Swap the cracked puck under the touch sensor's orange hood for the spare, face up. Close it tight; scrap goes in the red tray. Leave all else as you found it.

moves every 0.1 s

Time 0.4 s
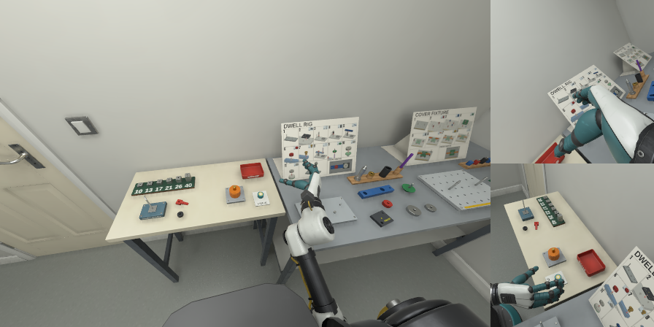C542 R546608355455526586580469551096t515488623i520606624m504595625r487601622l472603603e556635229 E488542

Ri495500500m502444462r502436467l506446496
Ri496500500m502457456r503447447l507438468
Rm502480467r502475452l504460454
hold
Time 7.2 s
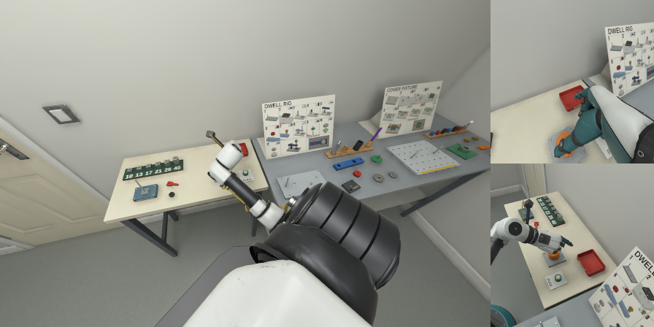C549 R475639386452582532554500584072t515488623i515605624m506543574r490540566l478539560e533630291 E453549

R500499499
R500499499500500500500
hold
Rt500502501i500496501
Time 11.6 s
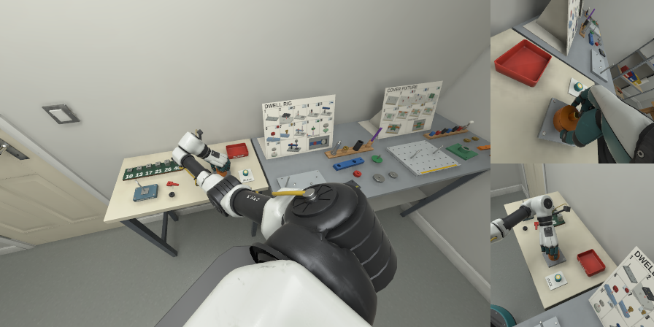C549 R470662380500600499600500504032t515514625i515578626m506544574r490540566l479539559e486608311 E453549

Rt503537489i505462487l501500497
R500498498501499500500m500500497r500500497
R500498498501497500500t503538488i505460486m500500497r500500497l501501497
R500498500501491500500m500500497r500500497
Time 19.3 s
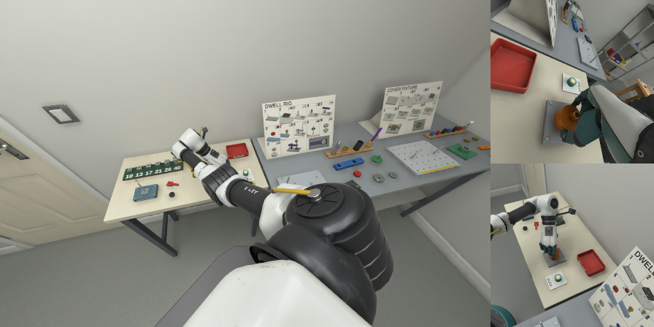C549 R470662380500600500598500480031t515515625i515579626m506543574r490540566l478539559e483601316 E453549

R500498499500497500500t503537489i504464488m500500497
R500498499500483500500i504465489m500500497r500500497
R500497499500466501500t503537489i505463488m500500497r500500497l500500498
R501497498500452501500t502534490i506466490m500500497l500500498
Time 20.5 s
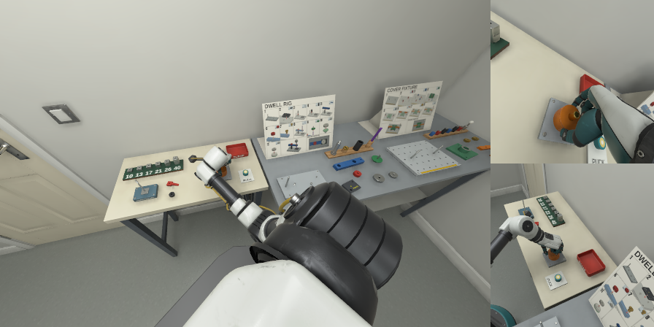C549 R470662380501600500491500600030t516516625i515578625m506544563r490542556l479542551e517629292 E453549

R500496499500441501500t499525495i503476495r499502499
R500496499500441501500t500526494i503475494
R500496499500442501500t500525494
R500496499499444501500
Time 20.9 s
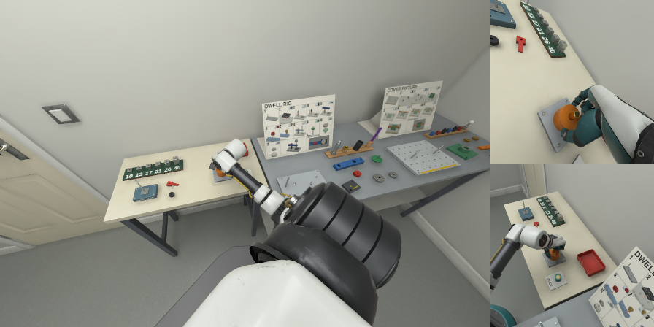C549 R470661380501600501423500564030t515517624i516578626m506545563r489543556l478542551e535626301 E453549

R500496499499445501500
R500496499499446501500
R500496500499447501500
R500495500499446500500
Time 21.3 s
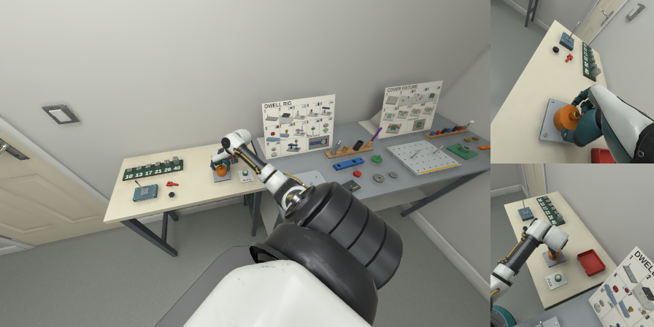C549 R470661380500600501400501497029t514517624i516578626m506545563r489543556l478542551e537617314 E453549

R500495500499445500500
R500496500499446500500
R500495499499450500500t502524494
R500495499499456500500t502525494i501474494
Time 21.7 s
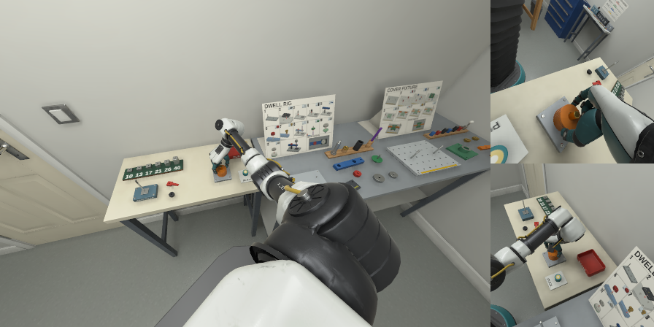C549 R470661380500600501421501439029t515517624i516578626m506545563r489543556l478542551e519608325 E453549

R500495499499461499500
R500494498499474499500i502473494
Rt500524494i503474494
R500495498499497499500t499523495
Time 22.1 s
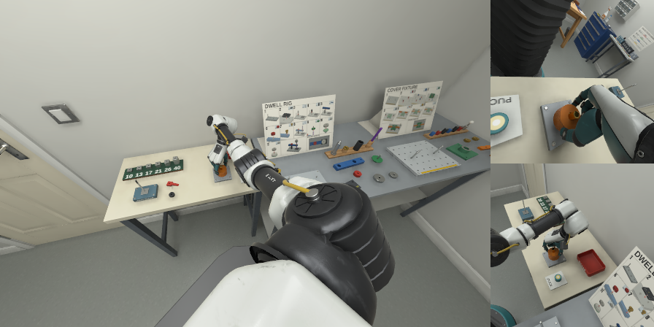C549 R470661380500600500448500414029t517517624i515578625m506545563r489543556l478542551e506599329 E453549

Ri503476495
hold
Rt499522495
Rt500512498i501486498
R500496498t500501500i499499500
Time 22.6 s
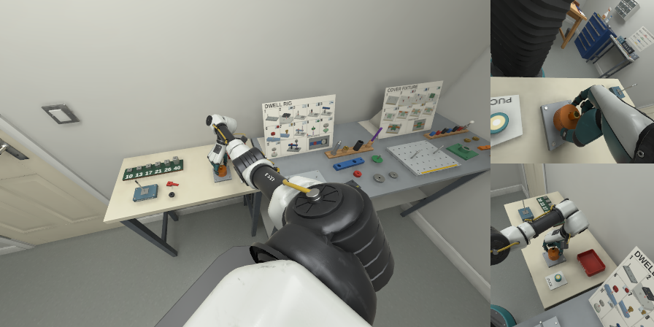C549 R470661380500600500448500414030t516517624i516578626m506545563r489543556l478542551e504598330 E453549

R500497498501503500500t500498500i499502500
R500498498501508500500t501496500i500504500
R501500498500518500500t500491500i500508500m500499502r500499502l500499502
R502500498500530500500t500491500i500508500m500499506r500498504
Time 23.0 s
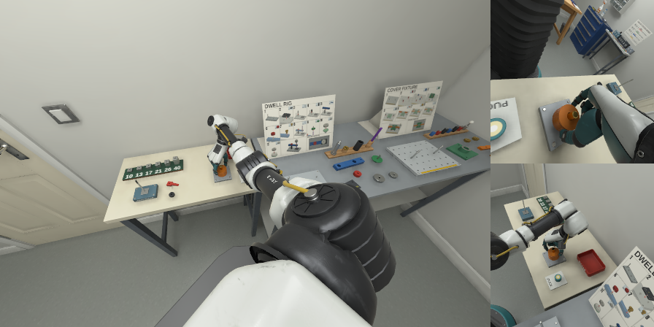C549 R470661380500600500443501418035t516514625i515582626m506545563r489543556l478542551e509601329 E453549

R502500498500539500500t499495500i500503500m500500507r501497505l501498505
R501499497500547501500m500500506r500499506l500499503
R500498497500553501500t499501500i500498500m500500506
R500498497500556501500r500500504l500500502
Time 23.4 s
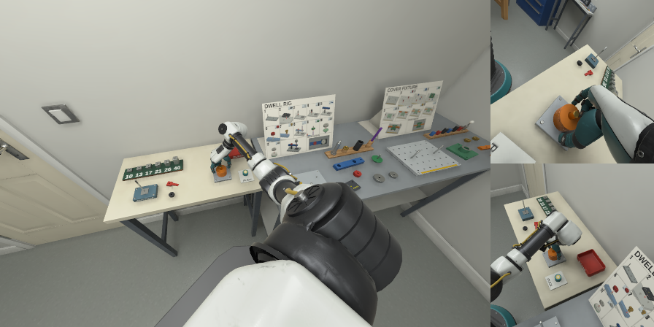C549 R470661380501600500405501469043t515507625i515586626m506544571r490540563l478540556e529613320 E453549

R500499497500556501500m500500503
R499499498500556501500r500500502
R499499498501554501500m500500501l500500502
R499499499501555500500r500500501
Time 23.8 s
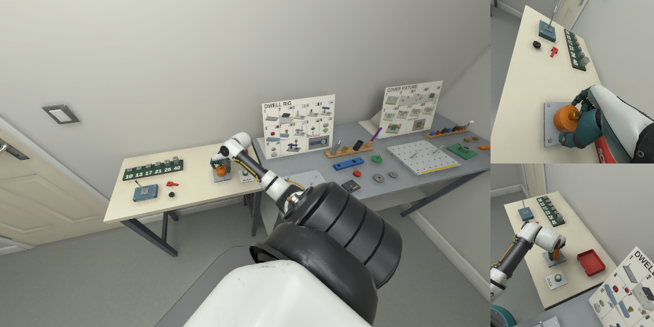C549 R470661380500600499406501534042t515508625i515586626m506544574r490540565l478540557e539621308 E453549

R499499499501556500500
R499499500501558499500l501500501
R500500499501558499500
R500500499500558499500
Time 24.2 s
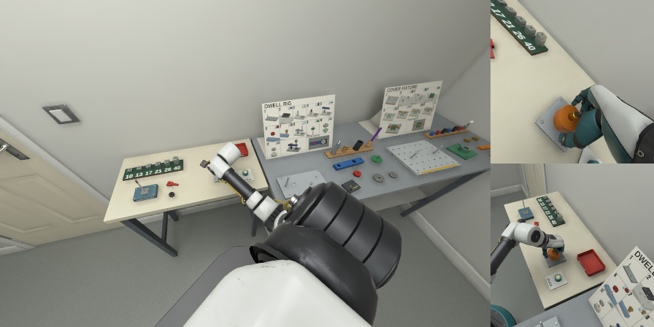C549 R470661380499600500463500593042t515508625i515586626m506544574r490540566l479540559e527629295 E453549

R500500499500558499500
R499499500500558498500l500499500
R499499499500558498500
R499498499500558498500
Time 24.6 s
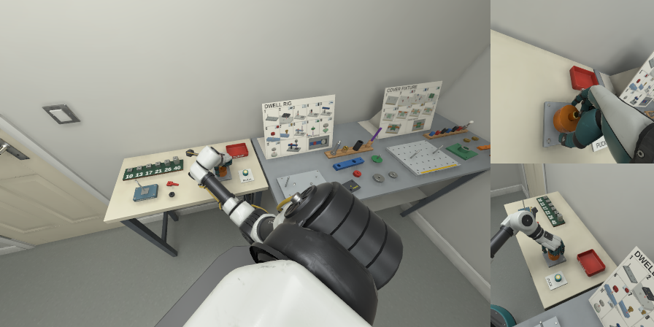C549 R470662380499600499539501592042t515508625i515586626m506544574r490540566l479539559e508627293 E453549

R500498498500558498500
R500498499500558498500
R500498498499558499500
R499498498499556499500
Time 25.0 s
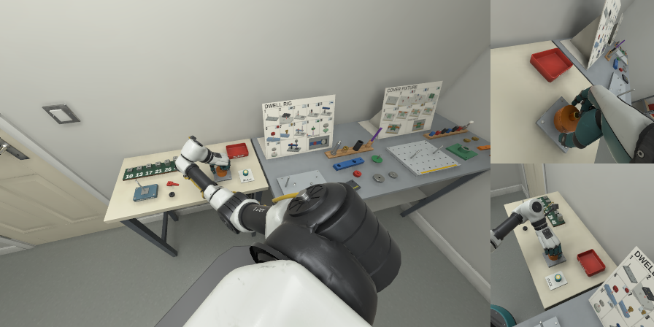C549 R470662380499600500593501537042t515508625i515586626m506544574r490540566l479539559e492616304 E453549

R500498498499552499500
R500497498499543499500
R501497498500527499500
hold
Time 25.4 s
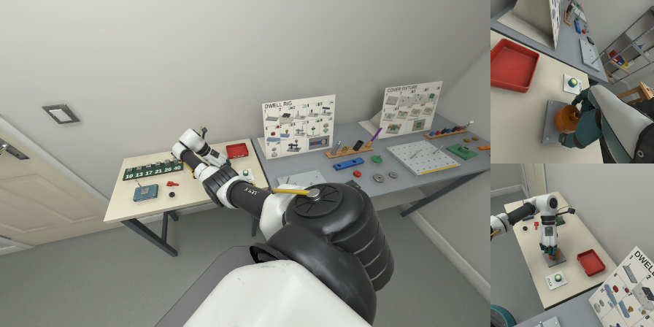C549 R470661380500600500598500480042t515508625i515586626m506544574r490540566l479539559e484601315 E453549

hold
hold
hold
hold
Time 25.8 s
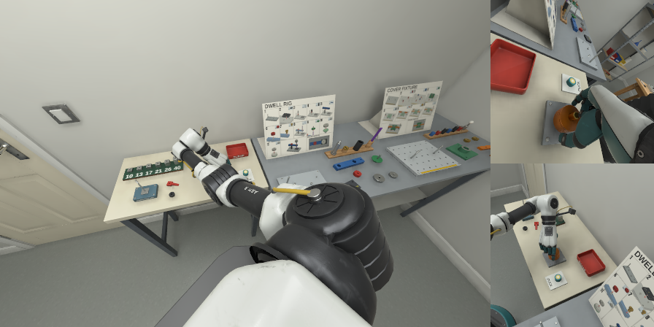C549 R470661380500600500598500479042t515508625i515586626m506544574r490540566l479539559e483601316 E453549

Rt500508500i500492500
R500498499500499500500t500510500i500490500
Rt500510500i500490500
Rt500503499i500497499
R500498498500499500500t502516497i502484497m500500498r500500498l500501498
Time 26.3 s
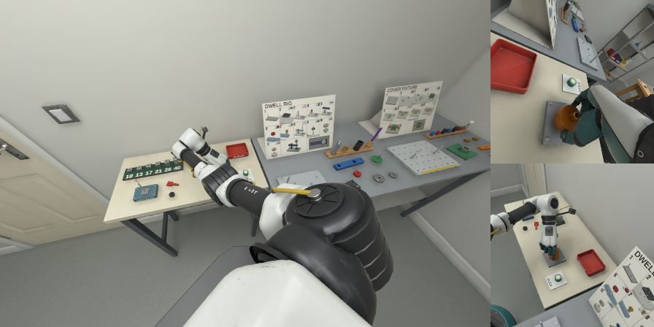C549 R470661380500600500598500480033t515514625i515579626m506544574r490540566l479539559e483601316 E453549

R500498498500496500500t503531493i504470492m500500497r500500497l501500497
R500498498500481501500t503537490i504464489l501501497
R500497499500464501500m500500497r500500497l501501498
R500497498500451500500t503538488i505461487m500500497r500500497l501501498
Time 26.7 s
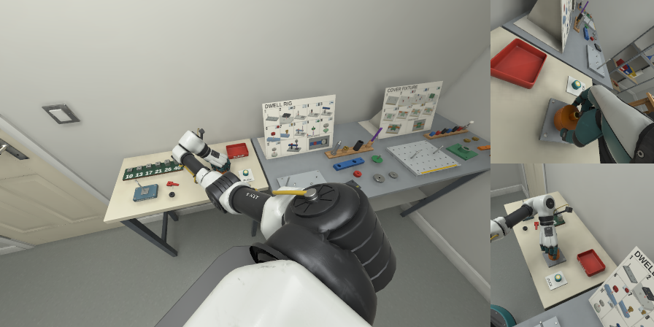C549 R470662380499600500600501503030t516516624i513578625m506544571r490540563l479540556e487608310 E453549

R500497498501446500500t501537489i506463489m500500497l500500498
R500497498501443500500t501534490i506466490m500500497r500500497l500500498
R501497498501441500500t499530492i505470492m500500497l500500498
R501497499501441500500t499526494i505474494m500500497r500501497l500501498
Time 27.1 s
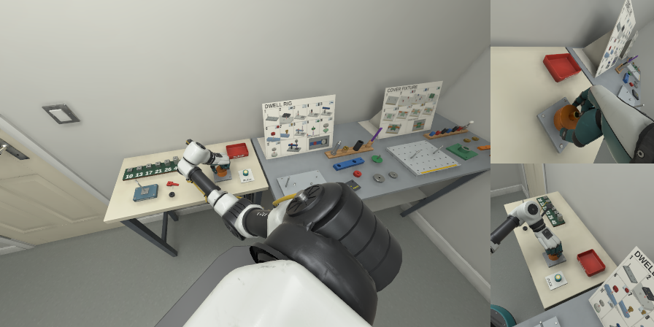C549 R470661380500600499570501571030t517516624i514578625m506544567r490540560l479540554e499623297 E453549

R501497499501442500500t498522495i504477495m500500497l500501498
R500497499500442500500t497521496i503478496m500500497r500501498
R500497499500441500500t497520496i502479496m500501498l500501499
R500497499500440501500t498521496i502478496m500501498r499501499l500501499
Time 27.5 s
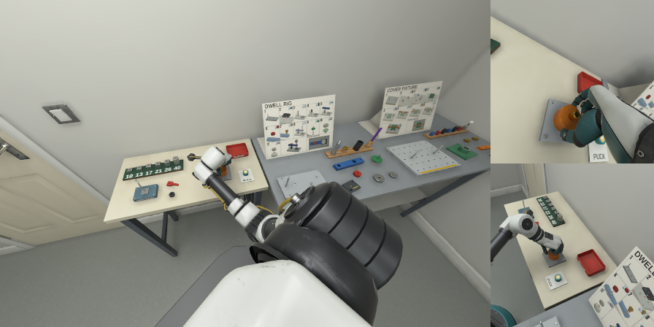C549 R470661380501600499499501600030t515516624i515578625m506544564r490541557l478541552e517629292 E453549

R501496499500441501500t499523495i502476495
R501496499500442501500t500526494i503473494
R500496499500443501500t500528494i503471493r500501499
R500496499500444501500t500529493i503470492
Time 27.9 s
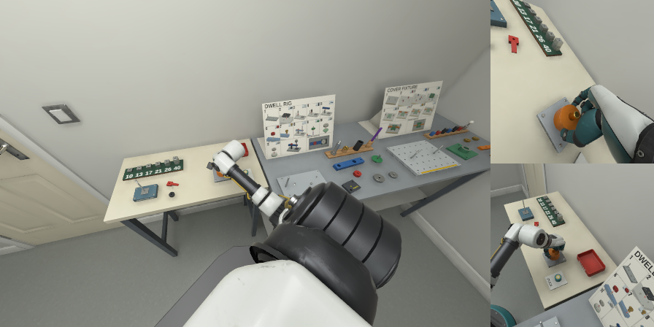C549 R470661380501600500429501570030t515516624i516578625m506545563r490542557l478542551e536626301 E453549

R500496500499445501500r500501499
R500496500499446501500t501528493
R500496500499446501500i503471493
R500495500499447501500t501527493i504472493
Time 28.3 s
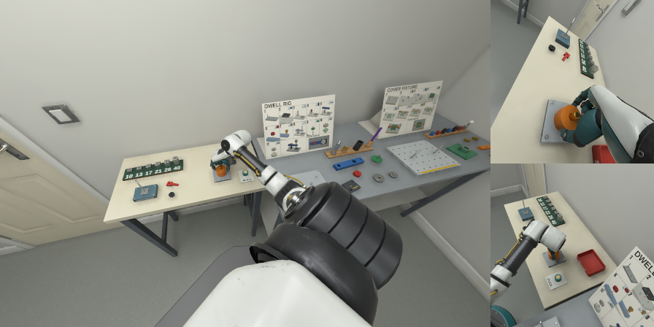C549 R470661380501600501400501504030t515516624i514578625m506545563r490543556l478542551e537617315 E453549

R500495501499446500500
R500495500499446500500t500525494i503473494
R500495500499450500500
R500495499499456500500
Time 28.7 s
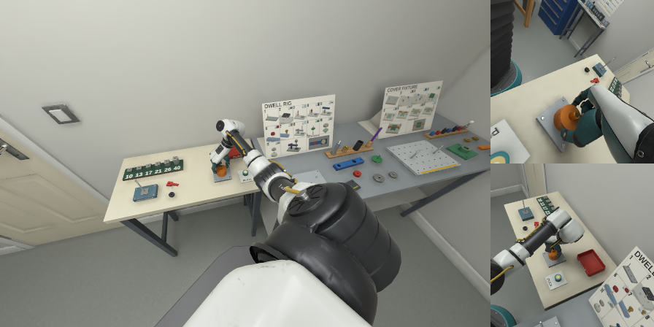C549 R470661380500600501421501438030t516517624i515578625m506545563r490543556l478542551e519608325 E453549

R499495499499462499500
R499494499499475499500
Rt499524495i504474494
hold
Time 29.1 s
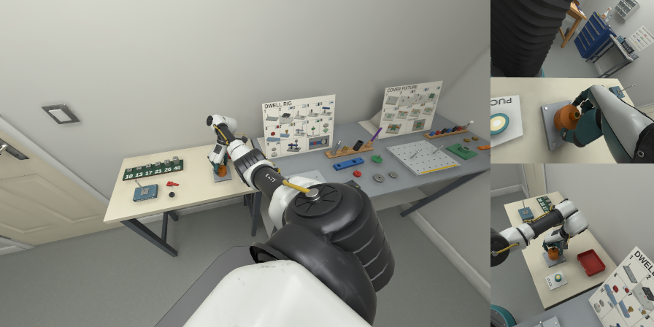C549 R470661380500600500449500414030t516517624i515578625m506545563r490543556l478542551e505598330 E453549

R500495498500500500500t498523495
R500495498t498524495i502473494
Rt500512498i501486498
R499496499500501500500t501500500i500501500
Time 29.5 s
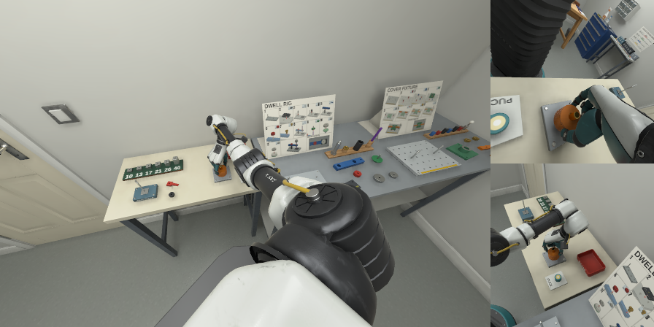C549 R470661380500600500449500414031t514516624i516578625m506545563r490543556l478542551e505598330 E453549

R499497499500504500500t501498500i500502500
R500498498500509500500t501496500i500504500
R501500498500519500500t500491500i499507500m500499503r500499502l500499501
R502500498500531500500i499507500m500499507r500497503l501498505
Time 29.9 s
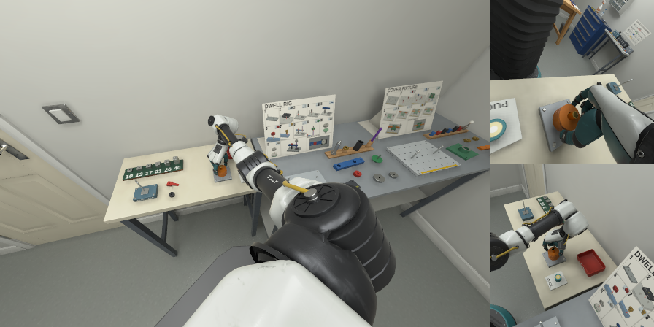C549 R470661380500600500439500421037t516512625i516583626m506545563r490542556l478542551e509602328 E453549

R502499498500541500500t499495500i499503500m500498508r500498506l500499503
R501498497500548500500t499500500i500499500m500499507r500499504l501498506
R500498497500554501500m500500505
R499499497500556501500r500500502
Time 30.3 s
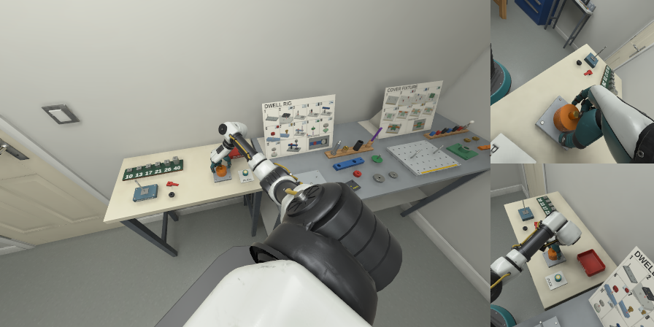C549 R470661380501600500404501470042t515507625i515586626m506543572r490540562l479539557e529613320 E453549

R499499498500556501500m500501502r500500502l500500502
R499499498500555501500r500500502
R499499498501555501500r500500502
R500499499501556500500r500500502
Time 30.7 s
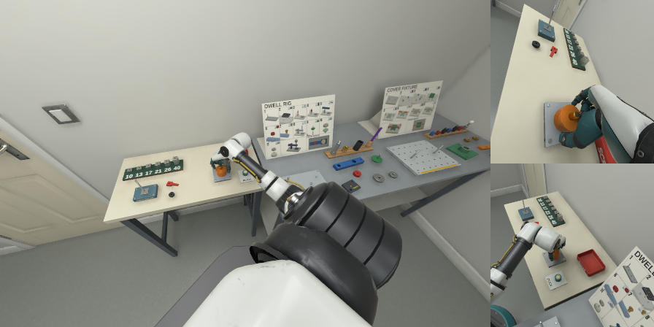C549 R470661380500600499410500543042t514508625i515585626m506544574r490540564l478539559e539621308 E453549

R499499500501557500500r500500502
R499499500500558500500
R499499499500558499500
R500499499500558498500
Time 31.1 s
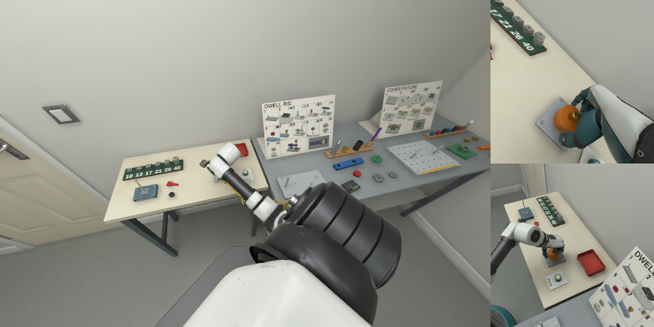C549 R470661380499600499466500594042t514508625i515585626m506544574r490540566l478539559e527629295 E453549

R500500499500558498500
R499499499501557498500
R499499499501558498500
R499499499500558499500
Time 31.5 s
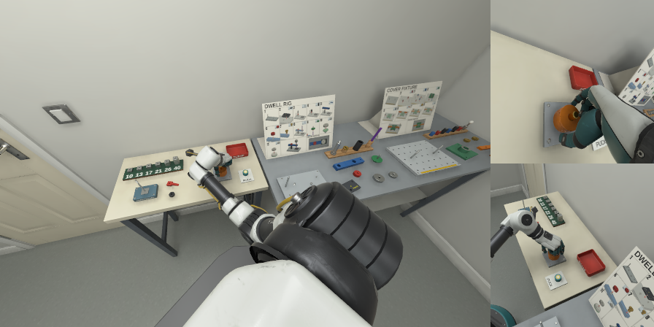C549 R470661380499600500541501591042t514508625i515585626m506544574r490540566l478539559e507627293 E453549

R500499499500558499500
R500498499500557499500
R500498498499558498500
R499497498499556499500
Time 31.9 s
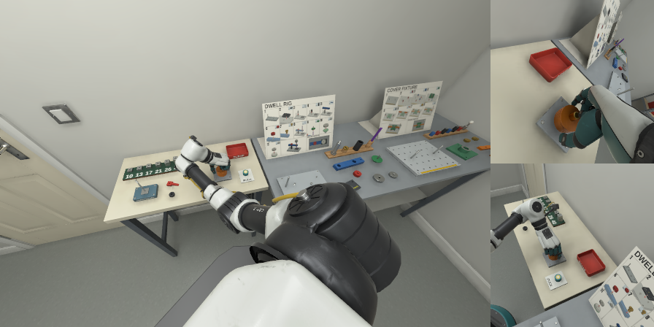C549 R470662380499600500593501536042t514508625i515585626m506544574r490540566l478539559e492616304 E453549

R500497498499553499500
R500497498499542499500
R501497498499524499500
hold
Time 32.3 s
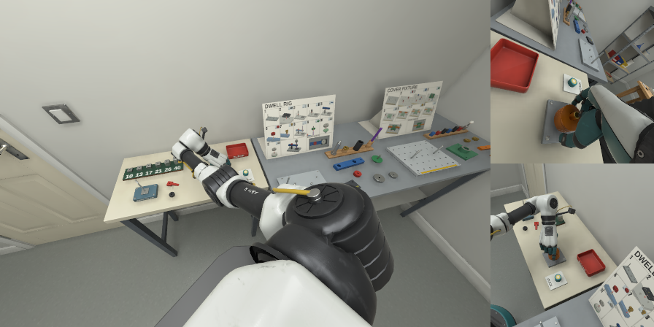C549 R470662380500600500598500480042t514508625i515585626m506544574r490540566l478539559e483601316 E453549

R501497497500501500500
R501497498
Rt501503500i500496500
Rt501511500i500489500
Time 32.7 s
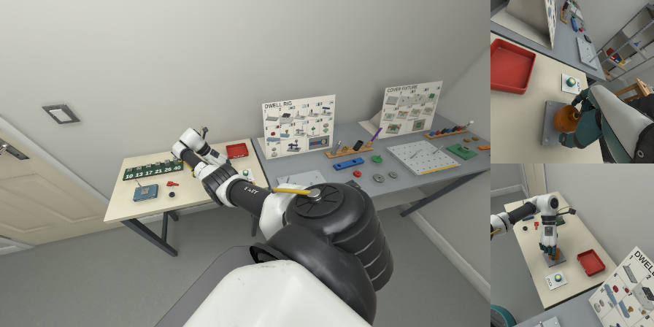C549 R470661380500600500598500479042t514508625i515585626m506544574r490540566l478539559e483601316 E453549

Ri500489500
R500498499500499500500t500502500i500498500
Rt501514498i502485497m500500498r500500498l501500499
Rt502528493i503471492m500500497r500500497l501500497
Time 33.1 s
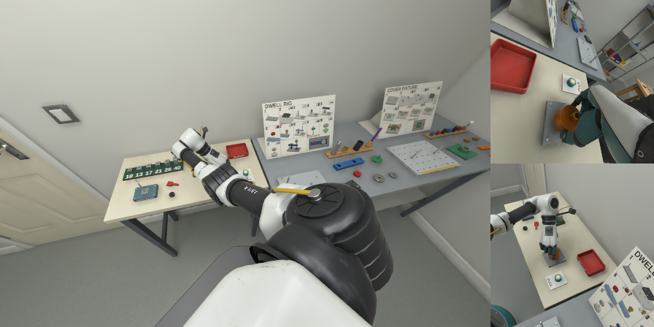C549 R470661380500600500598500480032t515514625i515578626m506544574r490540566l479539559e483601316 E453549

R500498498500497500500t503537489i504463488m500500497
R500498499500482501500m500500497r500500497
R499498498500465501500t503538489i506463488m500500497r500500497l500500498
R500498498501452500500t502534490i506465489m500500497l501501498
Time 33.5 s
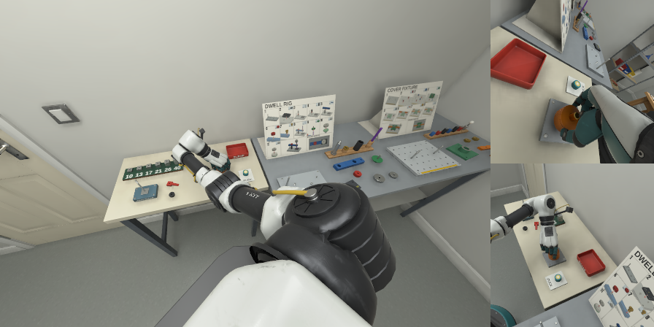C549 R470661380500600499600500502029t516516624i514577625m506544570r490540562l479539556e487608311 E453549

R500497498501446500500t501530493i505469492m500500497r500500497l501501498
R500498499501442500500t502526494i501473493m500500497r500501497l500501498
R500498498500441500500t501523495i502476495m500500497l500500498
R500497498501441500500t501521496i502479496m500500497r500501498l500500498
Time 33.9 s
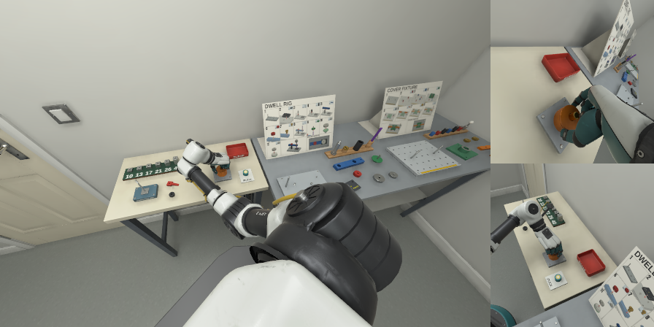C549 R470661380500600499572501570030t515516624i515577625m506544566r490540559l479540553e499623297 E453549

R500497498501441500500t501519496i502480496m500500497r500501498l500501498
R501497499501442500500t500518497m500501498
R501497499500441501500t500519496r499501499
R501497499500441501500t500523495i503475494r499501499
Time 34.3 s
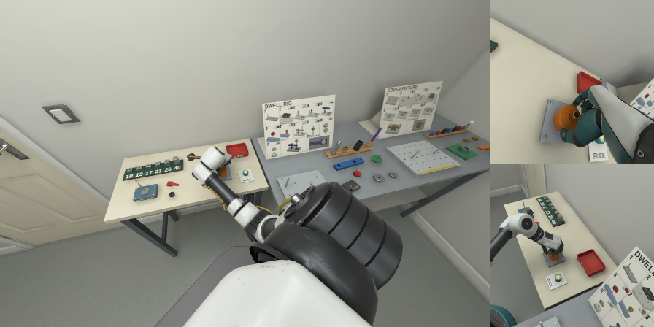C549 R470661380501600500501500600031t516516624i515577625m506545563r490541557l478541551e517629292 E453549

R500497499500440501500t500526494i503473493
R500496499500442501500t500528494i503471493r500502499
R500496499500443501500t500528493
R500496499500444501500
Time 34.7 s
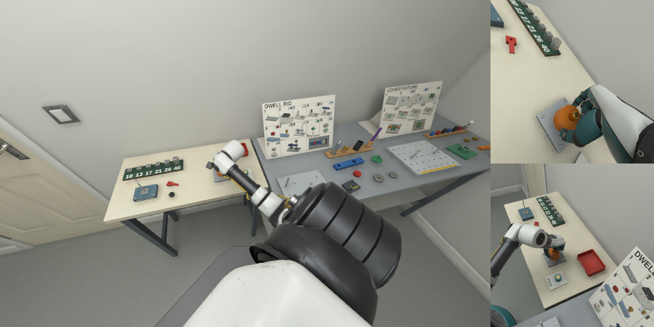C549 R470661380501600500430500571030t516516624i514577625m506545563r490543556l478541551e535626301 E453549

R501496499499445501500t500527494i504472493
R501496499499446501500t499525495i504473494
R501496500499447501500
R500496500499446500500t500523495i503475494
